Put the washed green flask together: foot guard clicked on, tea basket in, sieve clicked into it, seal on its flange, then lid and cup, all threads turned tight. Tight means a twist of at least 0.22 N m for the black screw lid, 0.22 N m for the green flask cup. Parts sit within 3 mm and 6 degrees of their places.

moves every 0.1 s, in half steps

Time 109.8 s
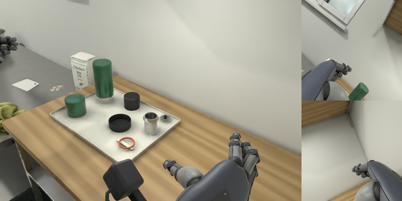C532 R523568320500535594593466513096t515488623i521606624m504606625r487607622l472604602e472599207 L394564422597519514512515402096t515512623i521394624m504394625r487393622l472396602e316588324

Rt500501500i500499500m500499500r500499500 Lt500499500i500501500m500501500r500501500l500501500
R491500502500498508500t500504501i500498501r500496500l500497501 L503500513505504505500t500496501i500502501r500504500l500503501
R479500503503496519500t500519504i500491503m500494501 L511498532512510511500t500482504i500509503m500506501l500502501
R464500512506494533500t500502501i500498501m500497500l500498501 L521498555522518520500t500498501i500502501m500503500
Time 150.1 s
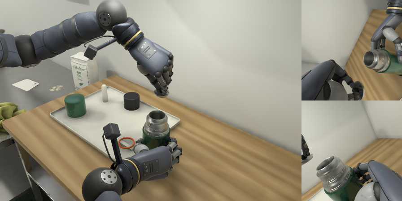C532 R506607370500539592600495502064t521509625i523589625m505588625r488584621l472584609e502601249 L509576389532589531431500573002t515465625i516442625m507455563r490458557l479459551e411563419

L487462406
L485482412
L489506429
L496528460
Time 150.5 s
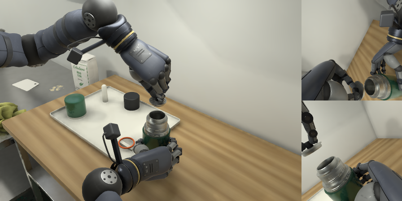C532 R506607370500539592600495502064t521509625i523589625m505588625r488584621l472584609e502601249 L506573372532589531431499573002t515465625i516442625m507455563r490457556l479459551e417562417

L498532483
hold
hold
hold
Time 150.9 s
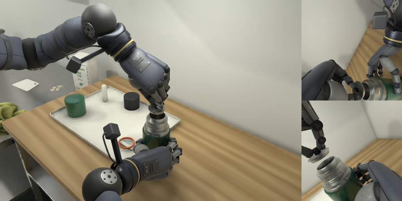C532 R506607370500539592600495502064t521509625i523589625m505588625r488584621l472584609e502601249 L506576371532590531431500573002t515465625i516442625m507455563r490457556l479459551e417564416

L503514505498500501500
L504526507496500501500
L503526505
L501520502498500500500
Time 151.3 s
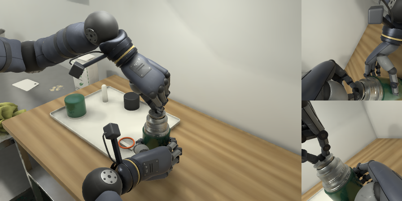C532 R506607370500539592600495502064t521509625i523589625m505588625r488584621l472584609e502601249 L506581371532590529431501573002t515465625i516442625m507455563r490457556l479459551e415567416

L502520500
L501522502
L500528502t502490497
L501536502t503489497i502510497
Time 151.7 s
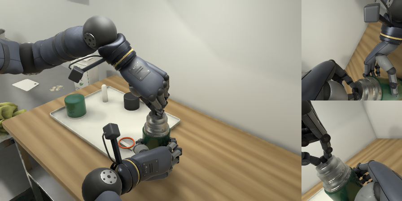C532 R506607369500539592600495502064t521509625i523589625m505588625r488584621l472584609e502601249 L506582371533590529431502573001t513465624i516442625m507455563r490457556l479459551e414568416

L503538503t503487496i502512496
L503536505t503485495i502513495
L503526505t504483494i503515494
L503518505t504482494i503516494
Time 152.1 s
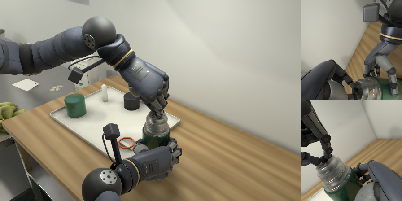C532 R506607369500539592600495502064t521509625i523589625m505588625r488584621l472584609e502601249 L506582371534590529431503573001t513465624i516442625m507455563r490457556l479459551e414568415

L503512505
L503508503m500500499
L501506502
hold
L501508502
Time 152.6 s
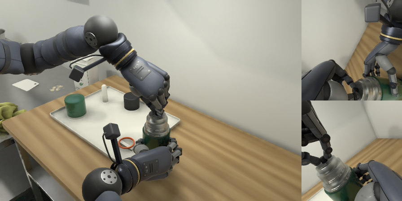C532 R506607369500539592600495502064t521509625i523589625m505588625r488584621l472584609e502601249 L506582371533590528431502573001t514465624i516443625m507455562r490457556l479459551e414568415

hold
Rt500552483r499493499 L502502500500500500500
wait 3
L502500500
hold
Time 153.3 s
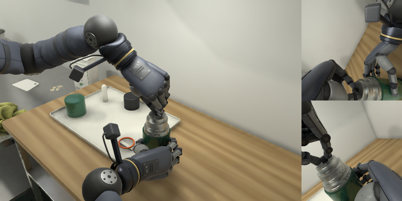C532 R506607370500539592600495502064t521509625i523589625m505588625r487584621l472584609e502601249 L506582371533590528431502573001t514465624i516443625m507455562r490457556l479459551e414568415

hold
hold
L501502502t501484494
L501504502t501492498i501508498
L500508502501500502500t500501500i500499500
